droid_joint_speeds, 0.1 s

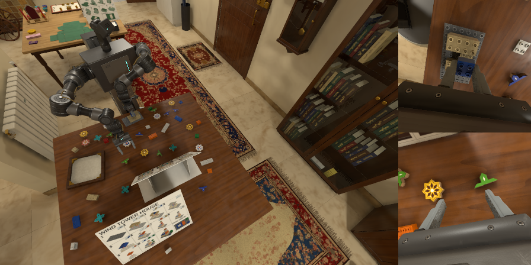R joints 106 33 -123 94 -55 -14 -20, 656 -299 75, 46 -7 -88, -17 -99 -1, 80. L joints 110 -18 -109 98 -62 15 110, 381 -105 78, 0 0 -100, 99 -12 0, 30. Torso joints 617. Base. Camera 1374 -335 1156, -38 40 -83, 67 74 5

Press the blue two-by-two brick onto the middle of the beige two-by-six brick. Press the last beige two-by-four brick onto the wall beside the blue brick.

[-0.08, -0.17, -0.02, -0.49, -0.11, 0.15, 0.15, 0.27, -0.01, 0.02, -0.01, 0.01, 0.01, -0.01, -0.01, 1.00, 0.001, 0.000, 0.000, 0.00]
